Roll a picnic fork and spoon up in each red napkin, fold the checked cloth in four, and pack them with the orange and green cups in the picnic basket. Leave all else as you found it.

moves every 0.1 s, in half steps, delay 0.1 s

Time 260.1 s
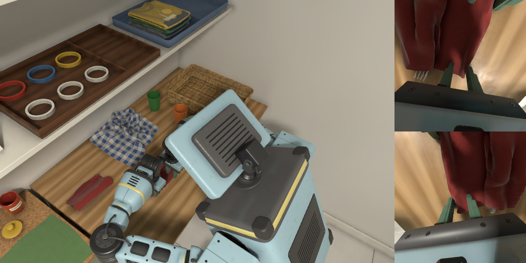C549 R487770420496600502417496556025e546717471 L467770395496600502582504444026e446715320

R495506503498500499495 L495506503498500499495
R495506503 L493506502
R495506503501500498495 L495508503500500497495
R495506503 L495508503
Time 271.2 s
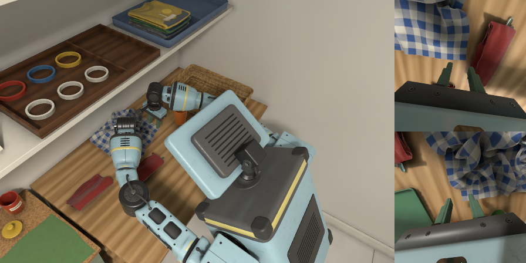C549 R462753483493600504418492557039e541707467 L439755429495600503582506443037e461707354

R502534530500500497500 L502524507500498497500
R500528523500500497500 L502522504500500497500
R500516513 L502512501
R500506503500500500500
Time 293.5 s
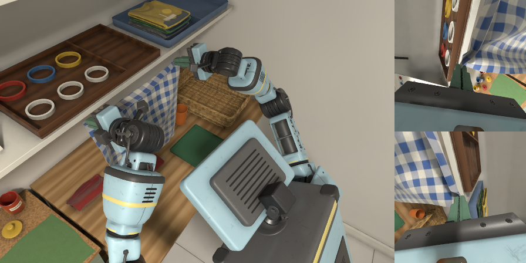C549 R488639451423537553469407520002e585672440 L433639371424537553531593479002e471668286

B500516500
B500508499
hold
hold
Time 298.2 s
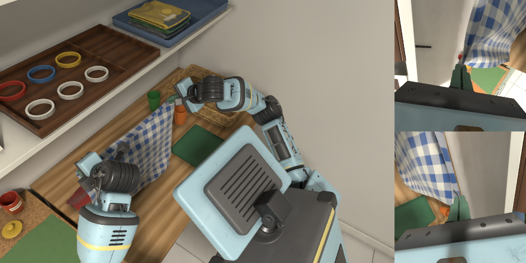C549 R485670434436563544448422535002e578679436 L428670352435563543552578465002e458682267

R530528481493500489500 L530530478493500489500
R532530479493500489500 L530530478493500489500
R530534481493500489500 L529532479493500489500
R530534481493500489500 L530534478491500488500
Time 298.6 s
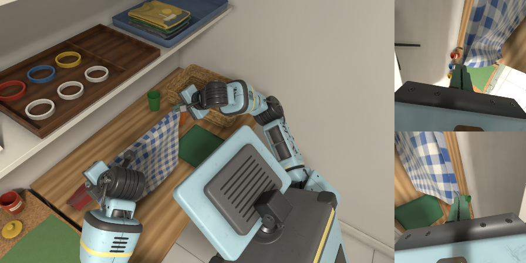C549 R491676430441569541443428539002e580681438 L434676347440569540557572461002e457683264

R530534481491502488500 L530534478491500488500
R532534479493500487500 L530534478491500488500
R532536479493500487500 L530536478491500488500e500500480
R530536481493500487500 L530536478491500488500e504490475
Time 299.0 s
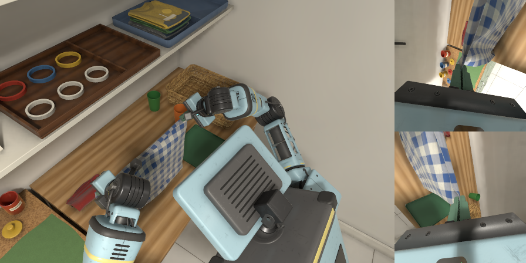C549 R497683426446575538438434543002e583683440 L440683343446575537562566458002e456685261

R530536481490500487500 L530534478491500488500e502496481
R532536479490500487500 L529536479490500487500e500502487
R530536481493502487500e512504504 L529538479490500487500e501500486
R530536481493502487500e518494504 L529534479491498488500e505494481
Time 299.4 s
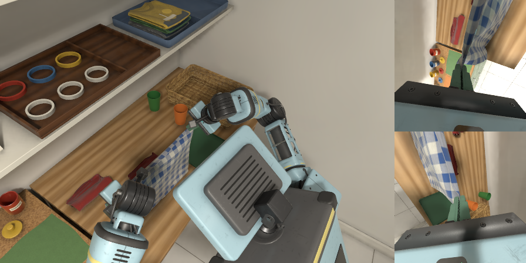C549 R504692421454583532432444547002e585686441 L447692338454583531568556453002e457685257

R530536481493500487500e520492503 L530534478491498488500e502498484
R530534481491500488500e519498505 L530534478491500488500
R529534482491500488500 L529534479490500487500
R528534481493500487500 L528534481490500487500
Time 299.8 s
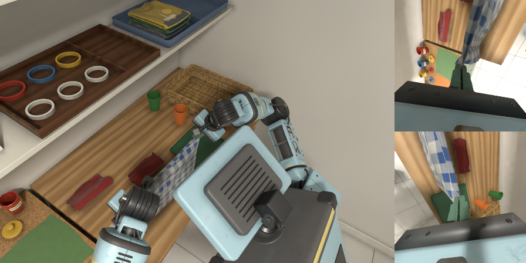C549 R511700417462588527427453550002e589685442 L454700334461588526573547450002e457685253

R528532481493500487500 L526532483491500488500
R526532483491500488500 L526532480493500489500
R526530483493500489500 L526530480493500489500e502500484
R525530484493500489500 L525530481493500489500e506490482
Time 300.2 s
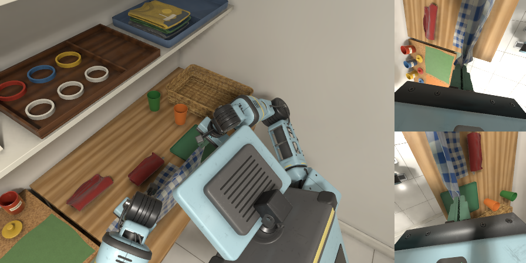C549 R517707413470593521423463553002e590688443 L460707330469593520577537448002e456688252

R525530484493500489500 L524528483493500489500e504494488
R524528486493500489500e512498501 L522526484493500489500
R521526486494500488500e516486500 L520526485493500489500
R518524486495500491500 L518526486492500491500
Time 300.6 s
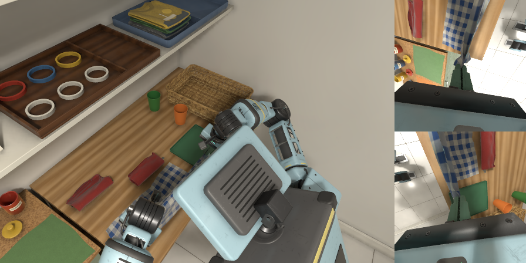C549 R522714409476596516421471554002e592689444 L465713326476596516579529446002e457687249

R517522488496500492500 L517524488493500492500
R517522491496500492500 L517522488495500493500
R515518491495500493500 L514518488495500493500
R509510495497500495500 L508510493
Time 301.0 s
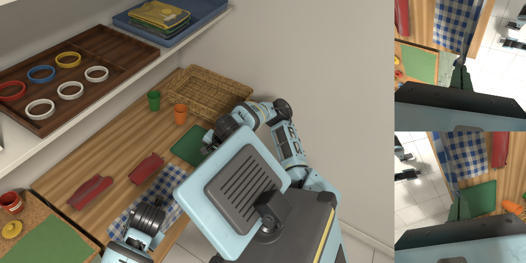C549 R526719406482598513419478555002e593689445 L469718323482598512581522445002e456689248

hold
L500500500
hold
hold
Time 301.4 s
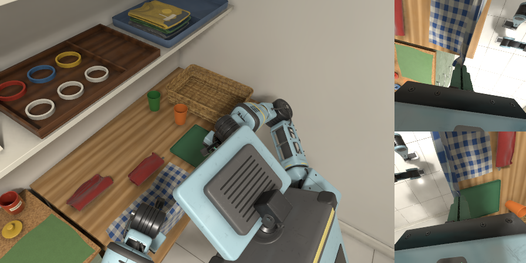C549 R527720406484598511419481555002e593690445 L470720323483598511581520445002e456690248

hold
hold
hold
R500500500
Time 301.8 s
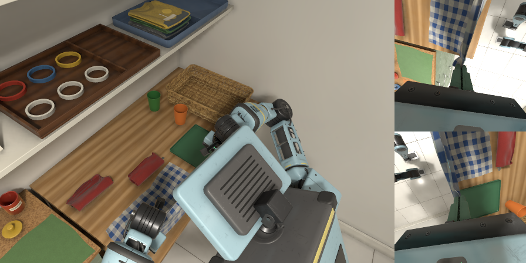C549 R527720406484598511419481555002e593690445 L470720323483598511581520445002e456690248

hold
hold
hold
hold
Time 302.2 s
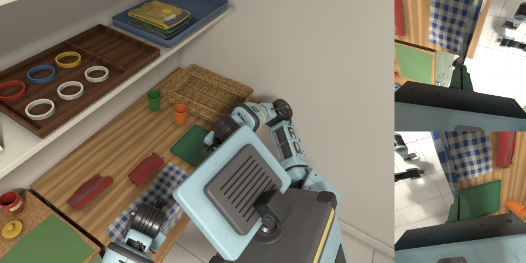C549 R527720406484598511419481555002e593690445 L470720323483598510581520445002e456690248

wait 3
R507508495498500496500 L507508495498500496500
R510514490495500493500 L513516490495500491500
R510520490493500492500 L512520491493502489500
R506524492493500489500 L508522496493502489500
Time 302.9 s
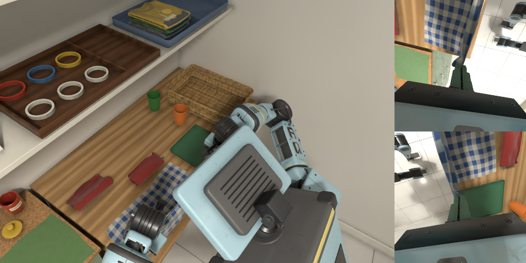C549 R529722404487599509419485556002e593691445 L472722321488599508582515444002e456691248

R498526499493500489500 L500526500493500489500
R492528504495500491500 L493528505493500492500
R487528507495500493500 L488528509495500493500
R484526508497500495500 L484526510497500495500
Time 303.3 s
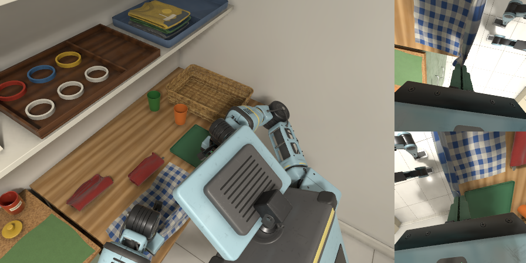C549 R528728404494600504418493556002e592693445 L472728322494600503582507443002e455694249

R480524512498500496500 L480524512497500495500
R476524517497500495500e488506499 L476524514497500495500
R474524517497500495500 L474524517498500496500e497508513
R474524517497500495500 L472526519497500498500e497504513
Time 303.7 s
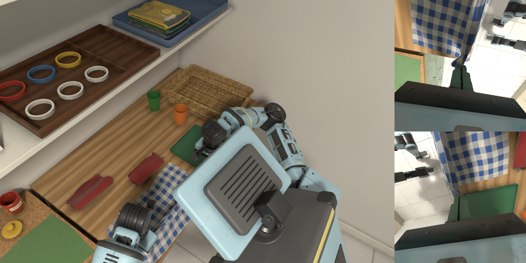C549 R523734407498600501418498557002e589696445 L467733325499600501582501443002e454697251

R475524516497500495500 L472524516495500496500e496510515
R475526516498500496500 L475526516497500495500e496514515
R475528516498500496500 L475528516497500495500
R475528516497500495500 L475528516497500495500
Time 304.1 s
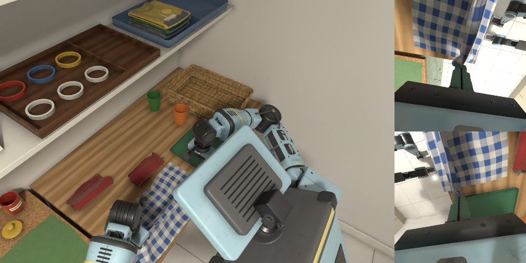C549 R517739411502600499418502557002e585698445 L461739328502600498582497443002e453699254

R475528516497500495500 L475528516
R475528516497500495500 L475528516498500496500
R475526516497500495500 L475526516497500495500
R475526516497500495500 L475526516495500496500
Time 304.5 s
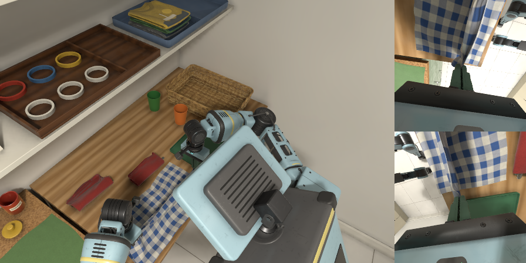C549 R512745414506600496418507556002e580702444 L455745332506600496582493443002e452703258

R476526517498500496500 L475526516495500496500
R475526516498500496500 L476526514497500495500
R475524516497500495500 L476524514497500495500
R476524514497500495500 L475522516497500495500
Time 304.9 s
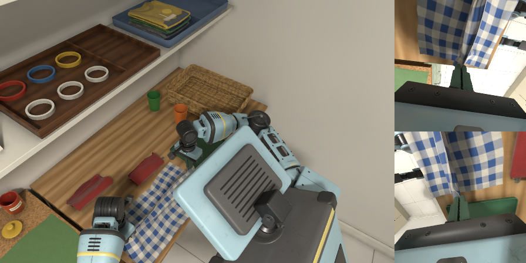C549 R507750418509599494418511556002e575705442 L451750335510599493582488444002e452706263

R478522516497500495500 L478522516
R479520514 L479522514497500498500
R479520514498500496500 L479520514497500495500
R480518512497500495500 L480518512497500495500
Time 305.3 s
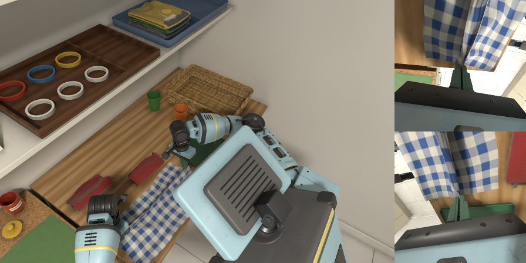C549 R501756421513599491419516556002e570708440 L445756339513599490581484444002e452708269

R480518512 L480518512e502500520
R481516511497500498500 L481516511497500498500
R485514509498500496500 L484512510
R488512509e485496490 L487512507498500499500
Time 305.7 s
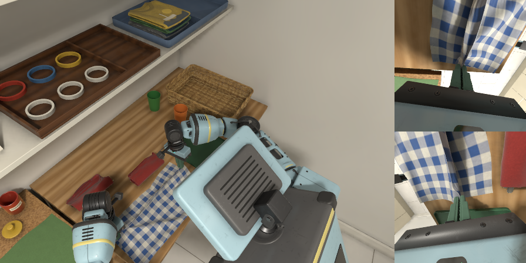C549 R497759424516598489419520556002e565710438 L441759342516598488581480444002e453709274

R492506507 L492508504
R496500502500500500500
hold
L500498500
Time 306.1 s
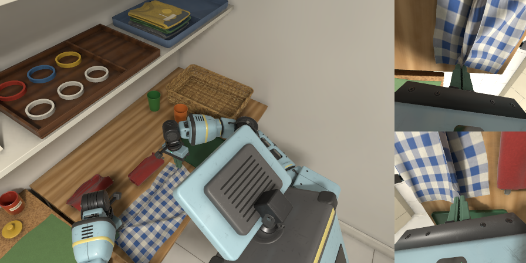C549 R495761425517598489419520555002e563709436 L439761342517598488581480444002e453710276

hold
hold
L500500500498500499500
hold
R498504503 L497504500500500500500
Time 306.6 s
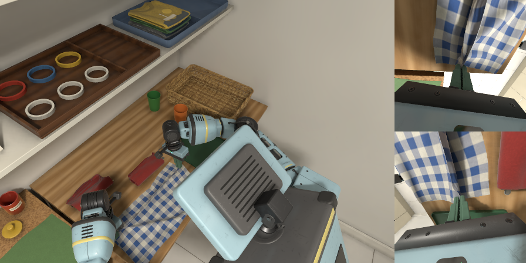C549 R495761425517598489419520556002e563709436 L439761342517598488581479445002e453710276

R493506505 L492506504
R488510506500500503500 L489510507502500501500
R485514509 L489512507
R485516509500500503500 L489514507502500501500
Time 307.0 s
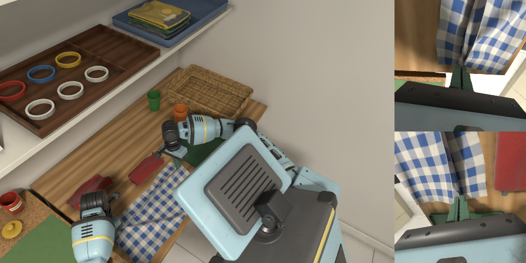C549 R494762426516598489419519556002e562710436 L437762343516598489581480444002e453710277

R485516509 L488516509503500502500
R488516509503500502500 L489518507503500505500
R488516509505500507500 L489518507503500505500
R488516509505500507500 L492516507503500505500
